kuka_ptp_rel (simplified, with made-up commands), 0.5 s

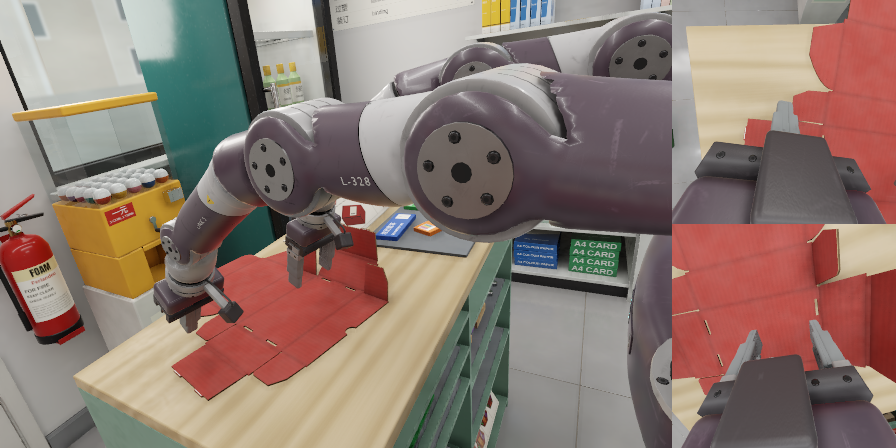R joints -19 75 4 42 -10 42 27, 669 -7 62, 32 -1 -95, -3 -100 0, 70. L joints 3 82 -1 42 6 25 -11, 746 219 50, 53 -2 -85, -4 -100 0, 0. Torso joints 784. Base. Camera 117 446 432, 66 -65 -37, -73 -67 -14

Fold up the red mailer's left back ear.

R: PTP_REL {A1 0.01, A2 -0.32, A3 0.21, A4 0.37, A5 -0.05, A6 -0.26, A7 0.05}
L: PTP_REL {A1 -0.17, A2 -0.01, A3 0.04, A4 0.05, A5 -0.20, A6 -0.10, A7 0.32}
